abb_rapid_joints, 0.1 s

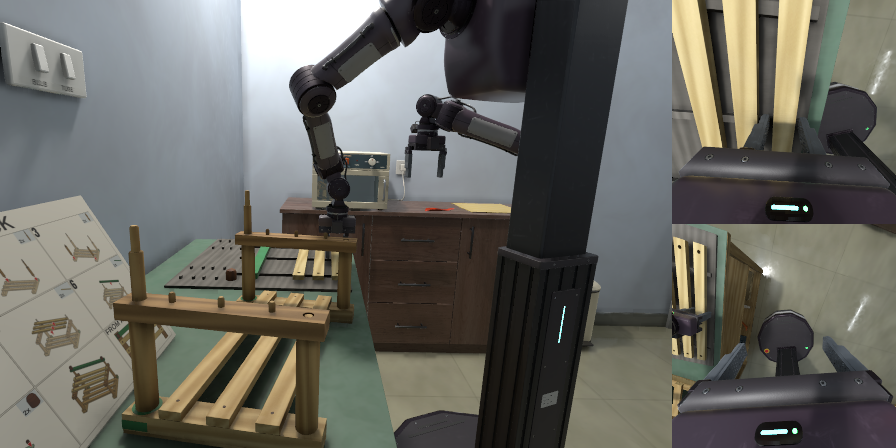R joints 3 0 -37 112 5 -114 33, 375 -13 282, 0 0 -100, 0 -100 0, 110. L joints 38 44 -81 72 -49 -24 -94, 398 274 29, 0 0 -100, -35 -94 0, 41. Torso joints 925. Base. Camera -670 709 367, 91 -37 -21, -37 -93 3
T_ROB_R: MoveAbsJ [2.7,0.3,-36.7,111.6,4.5,-113.6,32.5], vmax, fine, tool0;
T_ROB_R: g_MoveTo 110.0;
T_ROB_L: MoveAbsJ [38.1,43.8,-81.4,72.3,-49.2,-23.9,-94.1], vmax, fine, tool0;
T_ROB_L: g_MoveTo 41.3;
Set_torso [924.7];
Set_base [0.0,0.0,0.0];

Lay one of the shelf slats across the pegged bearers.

T_ROB_L: g_MoveTo 1.3;
